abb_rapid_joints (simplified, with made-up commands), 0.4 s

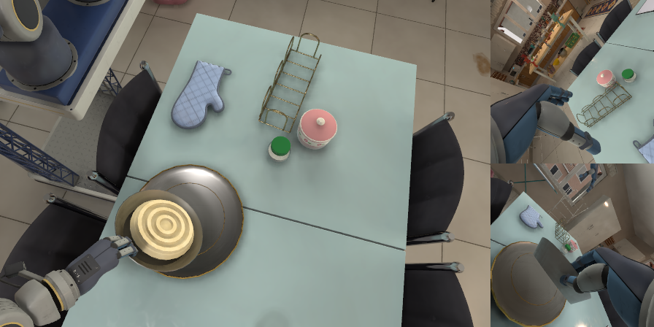R joints 74 58 20 82 32 76 -136, 537 -485 182, 17 29 -94, 48 81 34, 0, tips 14 35 104, 18 47 105, 6 46 105, -10 49 102. L joints -3 -1 4 125 -12 20 16, 621 85 394, 0 0 -100, -100 0 0, 81, tips 13 10 103, 18 -89 104, 3 -89 105, -11 -90 102. Torso joints 587. Camera 762 -481 807, -5 36 -93, 97 25 5
T_ROB_R: MoveAbsJ [74.1,58.0,19.6,81.6,32.3,76.3,-135.8], v10, fine, tool0;
T_ROB_R: g_MoveTo 0.0;
T_ROB_R: Set_thumb [14.5,34.9,104.2];
T_ROB_R: Set_index [17.5,47.5,105.2];
T_ROB_R: Set_middle [6.0,45.7,105.2];
T_ROB_R: Set_ring [-10.2,48.8,101.7];
T_ROB_L: MoveAbsJ [-2.9,-1.4,3.8,124.7,-11.6,20.3,16.3], v10, fine, tool0;
T_ROB_L: g_MoveTo 80.6;
T_ROB_L: Set_thumb [12.6,10.3,103.3];
T_ROB_L: Set_index [17.8,-89.0,104.3];
T_ROB_L: Set_middle [3.4,-89.5,105.3];
T_ROB_L: Set_ring [-10.6,-90.1,102.1];
Set_torso [586.7];

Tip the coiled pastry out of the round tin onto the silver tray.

T_ROB_R: MoveAbsJ [73.4,58.2,17.9,81.3,33.8,77.3,-137.2], v20, fine, tool0;
T_ROB_R: Set_thumb [16.5,65.9,86.2];
T_ROB_R: Set_index [16.5,26.5,95.2];
T_ROB_R: Set_middle [3.7,36.4,100.0];
T_ROB_R: Set_ring [-9.8,45.0,100.0];
T_ROB_L: MoveAbsJ [-2.9,-1.3,3.8,124.8,-11.7,20.1,16.5], v10, fine, tool0;
Set_torso [587.6];
